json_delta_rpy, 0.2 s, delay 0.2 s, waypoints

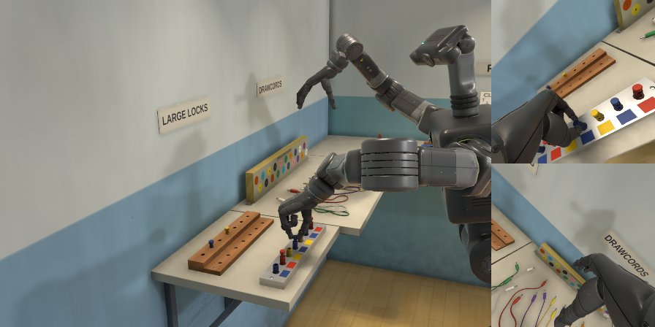R 480 -293 325, 0 0 -100, 100 0 0, 96, tips 15 -12 123, 21 106 124, 4 106 125, -13 107 122, -28 104 102. L 472 189 57, 3 -1 -100, -99 12 -3, 2, tips 15 -34 124, 16 -56 125, 6 -45 63, -10 -43 56, -22 -42 51. Base. Camera 266 1295 583, 28 -92 -28, -96 -28 -4

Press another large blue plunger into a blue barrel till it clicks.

{"right": {"position": {"x": 0.1, "y": -0.5, "z": 0.2}, "rotation": {"roll": -0.1, "pitch": 0.2, "yaw": 0.0}, "thumb": {"thumb_x": 0.0, "thumb_y": 0.1, "thumb_z": 0.0}}, "left": {"position": {"x": 0.0, "y": 0.0, "z": -8.0}, "rotation": {"roll": 0.5, "pitch": -0.3, "yaw": 0.0}, "grip": 0.00, "thumb": {"thumb_x": 0.7, "thumb_y": -10.2, "thumb_z": -3.3}, "index": {"index_x": 2.0, "index_y": 9.5, "index_z": -4.1}, "middle": {"middle_x": 0.0, "middle_y": 0.0, "middle_z": -0.1}, "ring": {"ring_x": -0.3, "ring_y": 0.6, "ring_z": 0.2}, "little": {"little_x": 0.7, "little_y": 0.8, "little_z": 0.4}}, "base": {"forward": 0.8, "left": -0.1, "turn_left": 0.0}}
